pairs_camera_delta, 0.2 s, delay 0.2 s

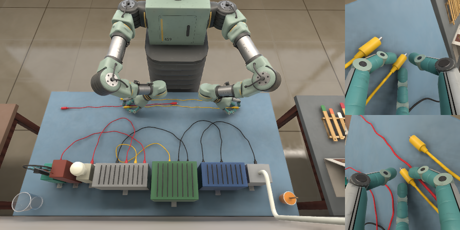R -253 -52 1113, -78 31 54, 63 31 72, 23, tips 0 -20 146, 18 10 146, -17 10 146. L 354 -48 1121, 77 27 57, 63 -33 -70, 23, tips 0 20 146, 17 -10 146, -17 -9 147. Base. Camera 1007, 1 -44 -90

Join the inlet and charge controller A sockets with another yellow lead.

R: position x=+0 y=+11 z=-1 rotation rx=-0.1 ry=-0.1 rz=+0.2 grip=-1 thumb thumb_x=+0 thumb_y=+0 thumb_z=+0 index index_x=+0 index_y=+0 index_z=+0 middle middle_x=+0 middle_y=+0 middle_z=+0 | L: position x=+0 y=+1 z=+3 rotation rx=-0.1 ry=+0.1 rz=+0.1 index index_x=+0 index_y=+0 index_z=+0 middle middle_x=+0 middle_y=+0 middle_z=+0 | base forward=+0 left=+0 turn_left=+0.0
